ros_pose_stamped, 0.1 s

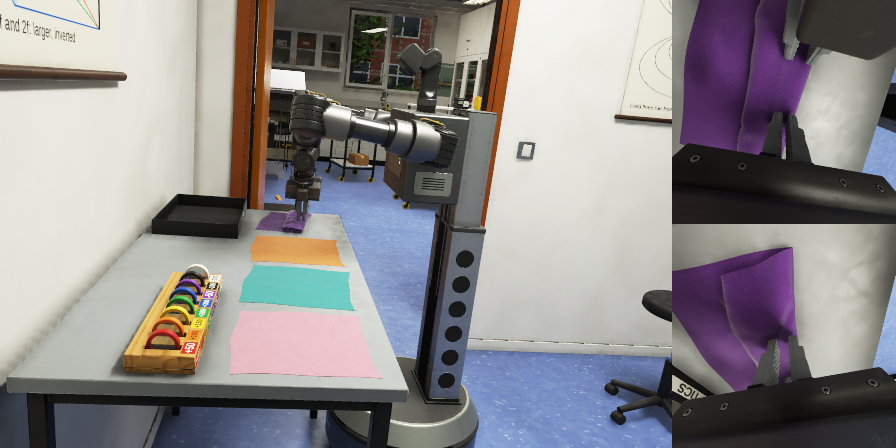R 425 -62 38, 2 22 -97, -100 8 0, 14. L 433 23 37, -2 -22 -97, -100 8 0, 7. Base. Camera 510 1767 464, -11 -96 -25, -99 9 9
right_pose: {position: {x: 0.4245, y: -0.0622, z: 0.0381}, orientation: {x: -0.674, y: 0.730, z: 0.075, w: 0.084}}
right_gripper: {position: 0.0141}
left_pose: {position: {x: 0.4327, y: 0.0233, z: 0.0370}, orientation: {x: 0.672, y: -0.732, z: 0.077, w: 0.082}}
left_gripper: {position: 0.0068}
base: {forward: 0.0000, left: 0.0000, turn_left: 0.000}

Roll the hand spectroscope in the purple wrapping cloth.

right_pose: {position: {x: 0.4334, y: -0.0625, z: 0.0380}, orientation: {x: -0.673, y: 0.731, z: 0.075, w: 0.085}}
right_gripper: {position: 0.0099}
left_pose: {position: {x: 0.4413, y: 0.0229, z: 0.0369}, orientation: {x: 0.673, y: -0.731, z: 0.077, w: 0.082}}
left_gripper: {position: 0.0084}
